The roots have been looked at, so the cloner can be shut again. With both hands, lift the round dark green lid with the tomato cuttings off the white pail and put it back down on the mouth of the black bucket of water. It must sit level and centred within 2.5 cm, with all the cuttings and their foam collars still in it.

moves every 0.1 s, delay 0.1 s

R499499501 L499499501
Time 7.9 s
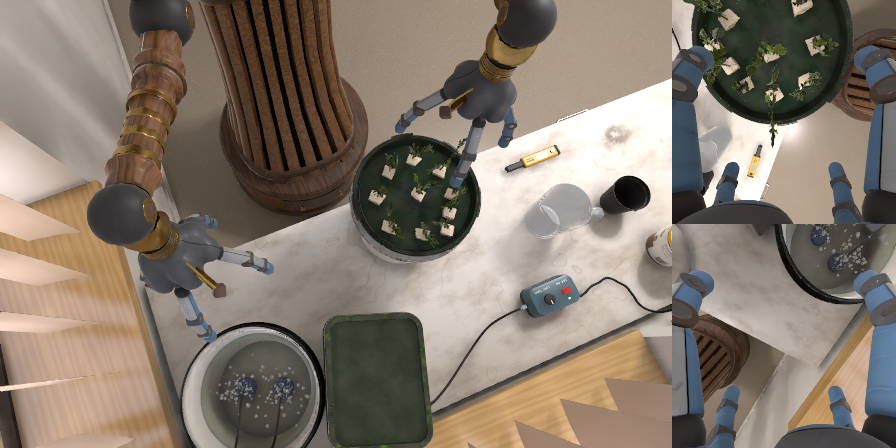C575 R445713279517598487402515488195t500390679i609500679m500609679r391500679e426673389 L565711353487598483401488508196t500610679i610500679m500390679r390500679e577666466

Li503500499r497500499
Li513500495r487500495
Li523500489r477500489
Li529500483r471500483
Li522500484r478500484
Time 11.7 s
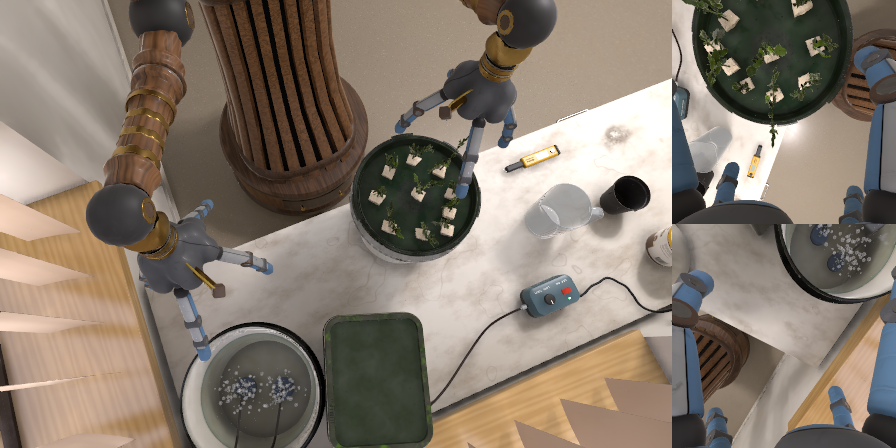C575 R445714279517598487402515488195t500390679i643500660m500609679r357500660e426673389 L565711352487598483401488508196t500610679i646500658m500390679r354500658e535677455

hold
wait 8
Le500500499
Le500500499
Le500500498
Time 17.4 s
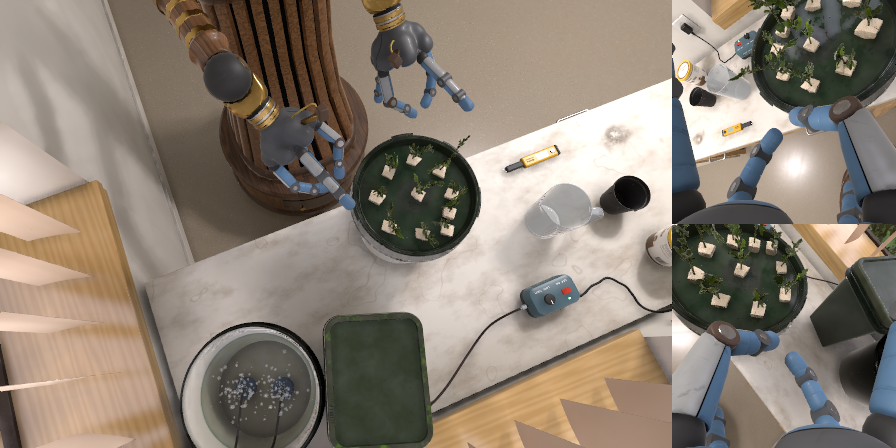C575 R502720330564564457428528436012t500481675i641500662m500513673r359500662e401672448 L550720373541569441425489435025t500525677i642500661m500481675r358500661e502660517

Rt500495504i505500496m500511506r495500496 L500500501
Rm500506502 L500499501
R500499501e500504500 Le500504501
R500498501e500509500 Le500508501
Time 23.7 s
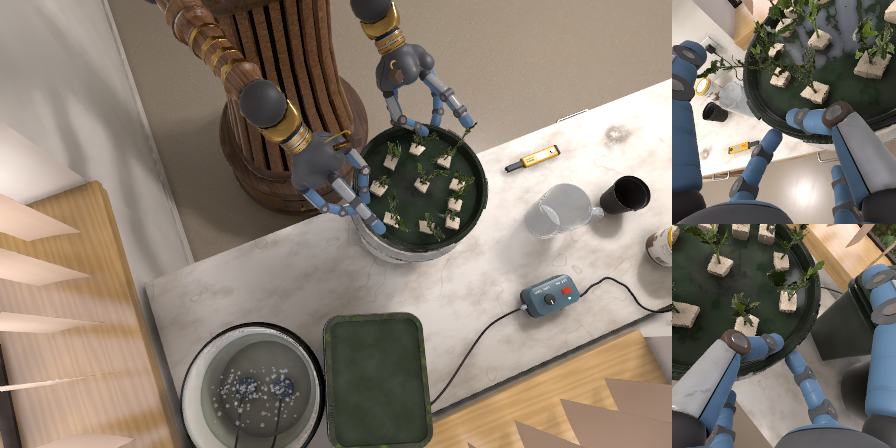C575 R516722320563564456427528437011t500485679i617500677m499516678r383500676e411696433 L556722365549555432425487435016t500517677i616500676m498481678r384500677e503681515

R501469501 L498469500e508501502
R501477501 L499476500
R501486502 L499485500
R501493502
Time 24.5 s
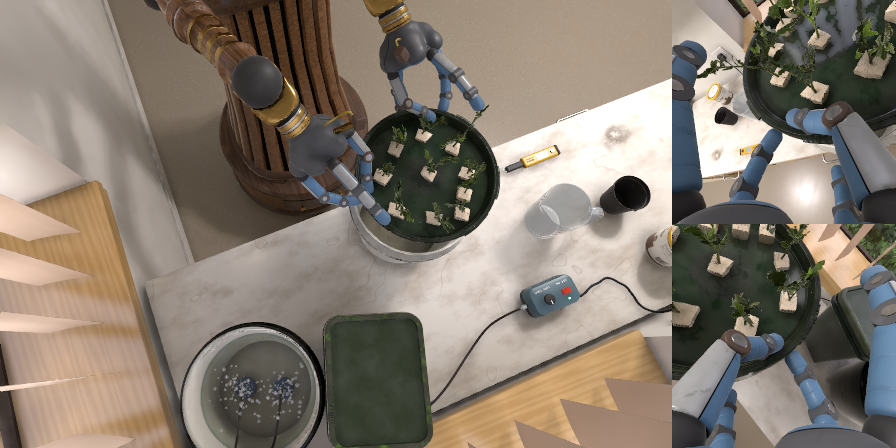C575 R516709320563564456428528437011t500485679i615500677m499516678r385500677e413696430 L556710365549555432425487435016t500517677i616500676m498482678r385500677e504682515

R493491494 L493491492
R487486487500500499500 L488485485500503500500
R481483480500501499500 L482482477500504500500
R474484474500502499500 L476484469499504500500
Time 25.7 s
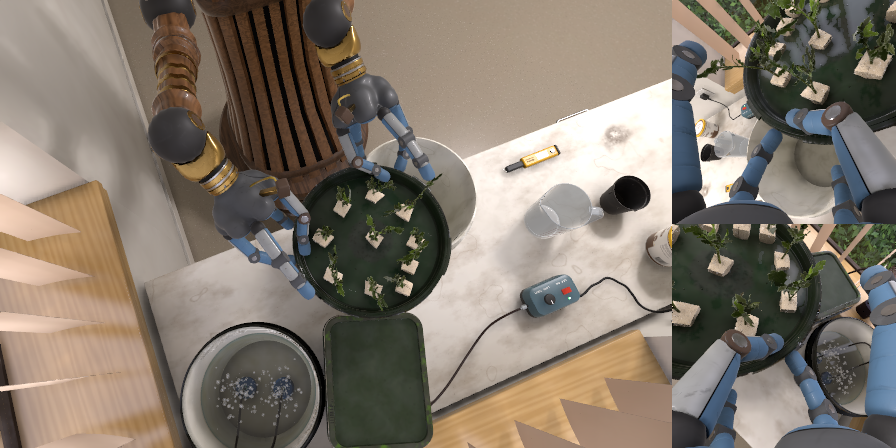C575 R482701284558564450421529446011t500485679i615500677m499516678r385500677e419697411 L527701324542554427418488444016t500517677i616500676m498481678r385500677e520697469

R466499465500503500500 L469499459500506501500
R466499465500503500500 L469498460499506501500
R467499465499502500500 L469498460499506501500
R466498466499502500500 L470499460500506501500
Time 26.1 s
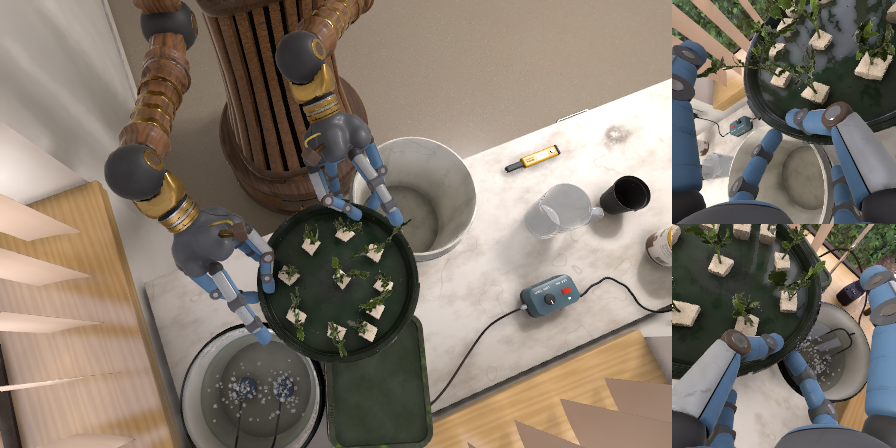C575 R467702267556564447419529450011t500485679i615500677m499516678r385500677e421695400 L514701305538554425415488448016t500517677i616500676m498481678r385500677e528695445

R467498466500503499500 L470499459500506501500
R467499466500503499500t499520487m503473482 L470498460500506501500
R467499466500503500500 L470498460499506501500
R467498466500503500500 L470498460499506501500
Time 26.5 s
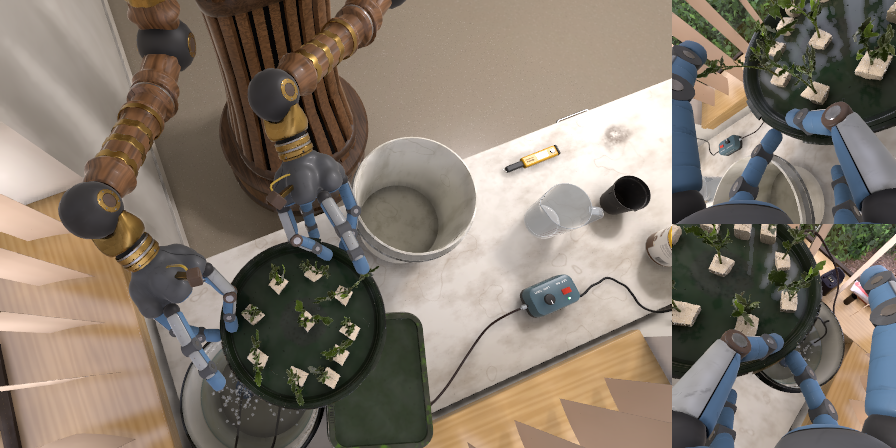C575 R453702253554564445417530453011t500485679i615500677m499516678r385500677e421693390 L502701288535554423413488452016t500517677i616500676m498481678r385500677e531691428

R468498466500503500500 L470498460500506501500
R468499466499502500500 L470498460500505501500
R468500465499502500500 L470499460499505501500e492474457
R470508468500503500500 L473507463499506501500
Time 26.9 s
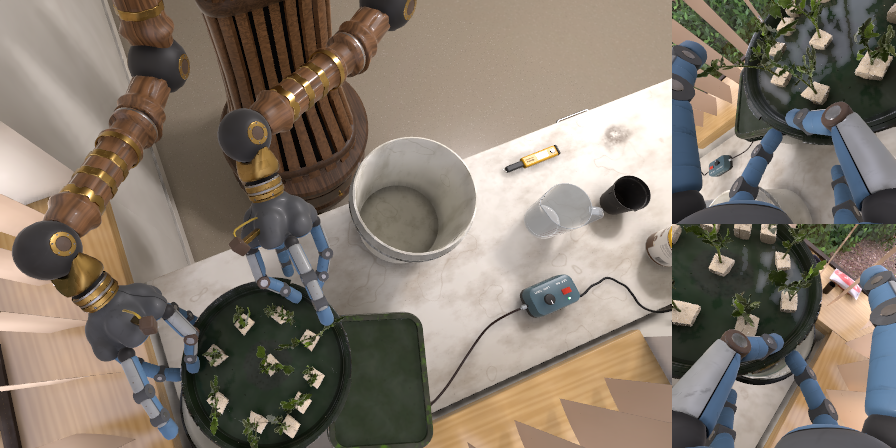C575 R438702237551564442414529457011t500485679i615500677m499516678r385500677e420689376 L489701269531554422411488456016t500517677i616500676m498481678r385500677e528681407

R475521474500502500500 L477521469500506501500
R483530483499501500500 L484531480
R493533492 L492533492
R499529499 L498529499
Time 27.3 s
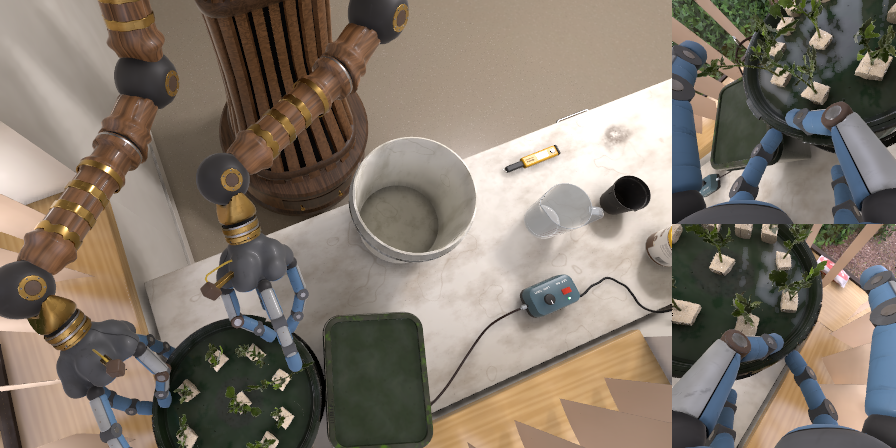C575 R427710224549564440413529461011t500485679i615500677m499516678r385500677e418684367 L478710254528554421409488460016t500517677i616500676m498481678r385500677e522672394

R501521502500500500500 L500521502e494502504
R502512503 L501512502e494503505
hold
hold
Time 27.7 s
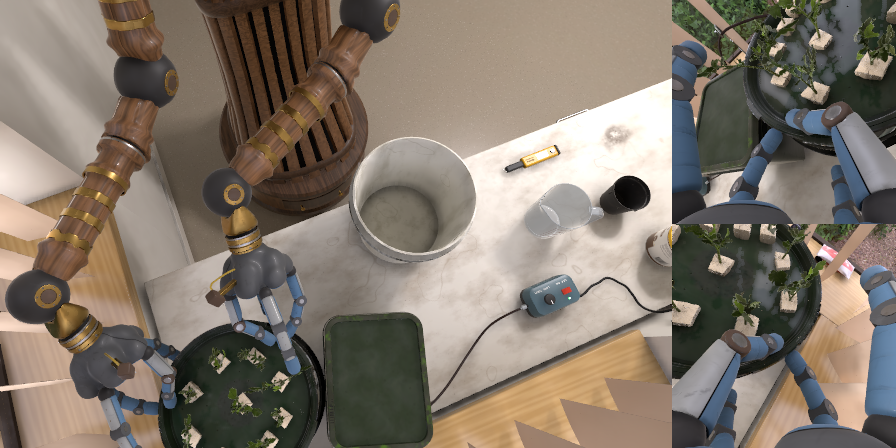C575 R426720223548564440412529462011t500485679i615500677m499516678r385500677e418685368 L478720254527554420409488461016t500517677i616500676m498481678r385500677e519673395

hold
hold
R505508503501499500500t499520487m504473483 L503507504500502501500
R507517504502499501500 L506517505501502501500
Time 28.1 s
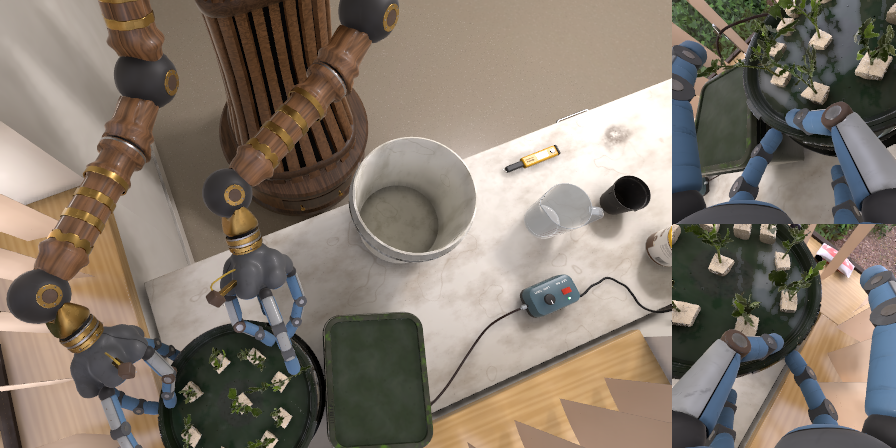C575 R426721223547564439412529462011t500485679i615500677m500516678r385500677e418685368 L478720253527554420409487461016t500517677i616500676m498482678r385500677e519673395

R508523504 L506523504502501501500
R506524503501498500500 L505523503
R504521503501499500500 L503520503500502501500
R502516503 L501516503
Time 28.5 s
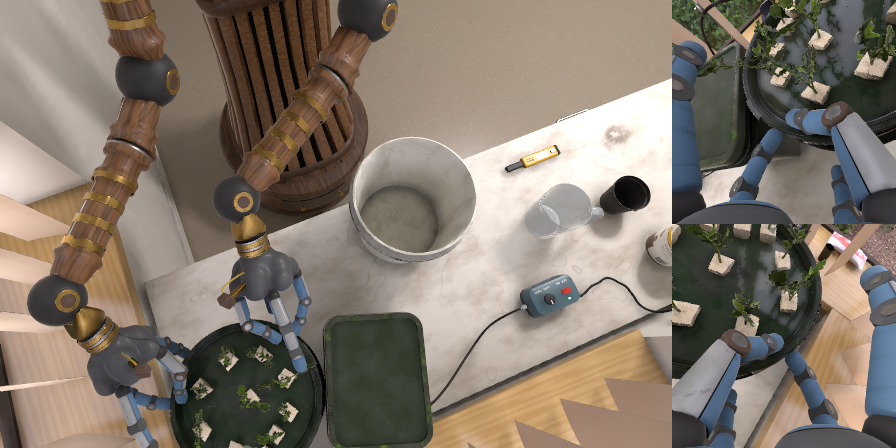C575 R428732224547566441412529462011t500485679i615500677m500516678r385500677e418685368 L480732254526556422409487461016t500517677i616500676m498482678r385500677e518673396

R502512503 L501511502e494498500
R502510503 L500509502e492498500
R502509502 L500509502e493499500
R502510502t499521487m504474483 L500509502e494499499
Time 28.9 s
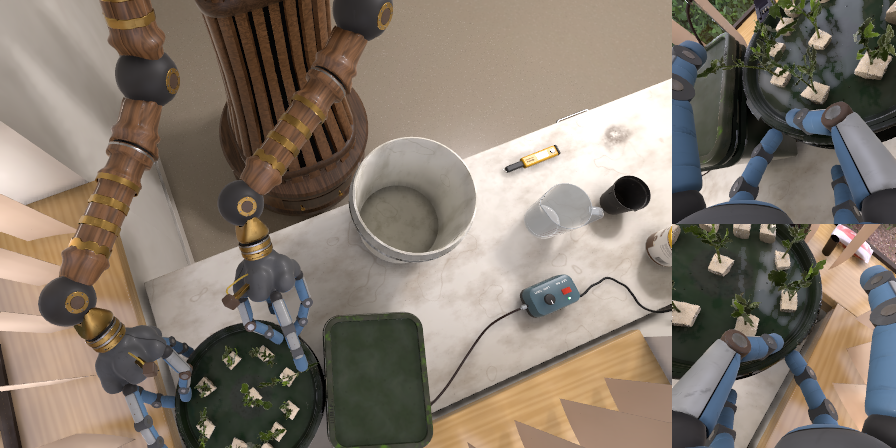C575 R428738224547566441412529463011t500485679i615500677m500516678r385500677e418685368 L480737255526557422409487461016t500517677i616500676m498482678r385500677e515673397

R502508502 L500508501e493499499
R502507502 L500506501e492499500
R502504502 L500503502e494499500
hold
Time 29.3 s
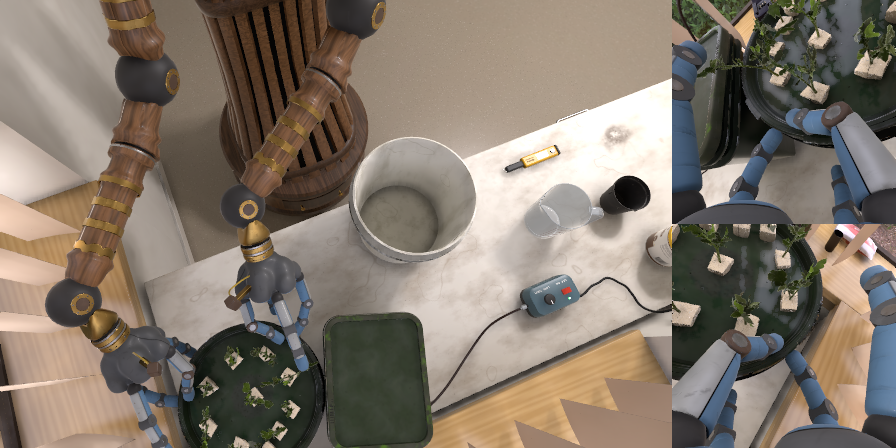C575 R428740224547566441412529463011t500485679i615500677m500516678r385500677e418685368 L480740254526556422409487461016t500517677i616500676m498482678r385500677e513673398

L500501502
hold
Rt499516491m502480488 Lt500487492m501520488
Rt500505497m501493496 L500500502t500496498m500507497
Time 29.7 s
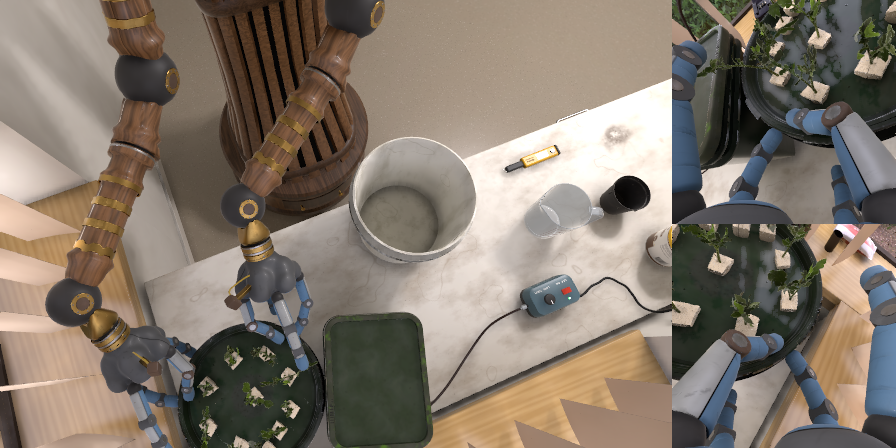C575 R428740224547566441412529463011t500485679i615500677m500516678r385500677e418685368 L480740255526556421409487461016t500517677i616500676m498482678r385500677e512673398

Rt500499500m500501500 Lt500501500m500499500
R501501502t500499500m500501500 Lt500501500m500499500
Rt500498500m500502500 Lt500502500m500498500
R501500502500499500500t500498499m499502500 Lt500502500m500498500
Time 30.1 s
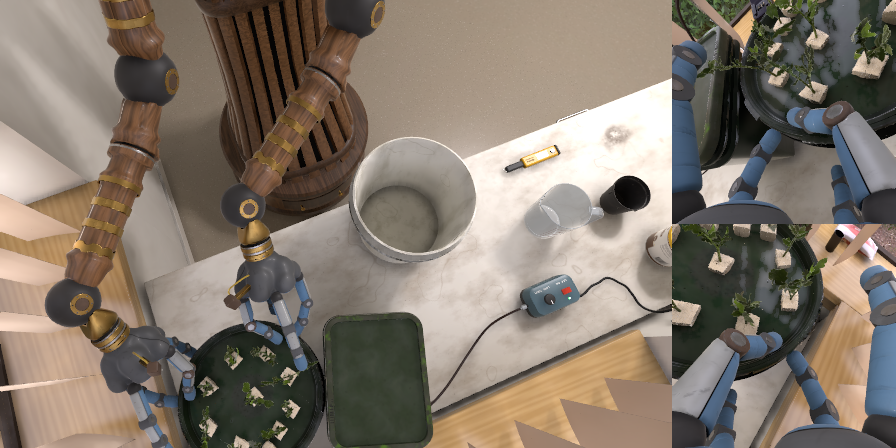C575 R428741224547566441412529462015t500483680i615500677m501517678r385500677e418685368 L479740255525556421409487462020t500519678i616500676m499480678r385500677e513674398

R501498502t500494499i506500497m499506500r494500497 L501498502t500506500i505500498m500494500r494500497
R498494505t500492499i517500491m499508500r483500491 L500495505t500508500i517500491m501492500r483500491
R495491509t500495500i523500486m500507501r480500489 L499491509i520500488m501495501r477500486
R492488513m500502501r482500489 L498488513t500503501i519500488r482500488
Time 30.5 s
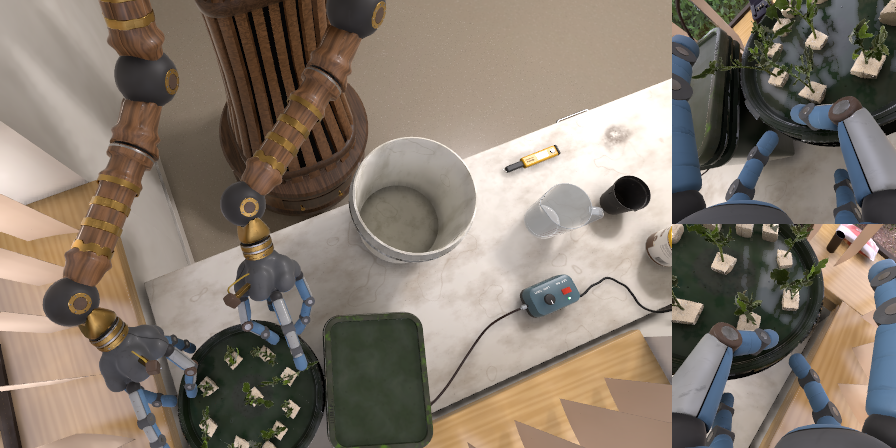C575 R427739226547566442412529462030t500475678i630500669m500525678r370500670e418685369 L479739256524557421408487462035t500527678i630500669m499473678r369500669e514675400

R490485515i514500490r488500491 L497484514i513500491r487500490
R485477519i509500493 L496478519i509500493r491500493
R482469523i506500495r495500496 L495469522
R483461523r495500496 L494462523i503500497
